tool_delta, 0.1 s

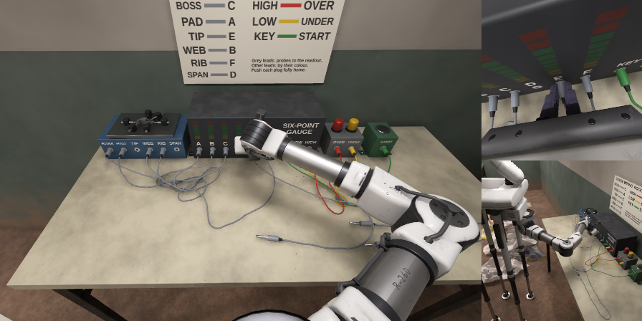R 39 500 574, 0 76 65, 100 -1 1, 13. Base. Head 20 44. Camera 1355, 0 69 72, 100 0 0

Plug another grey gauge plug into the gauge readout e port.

R500500500500500500510 B500500500
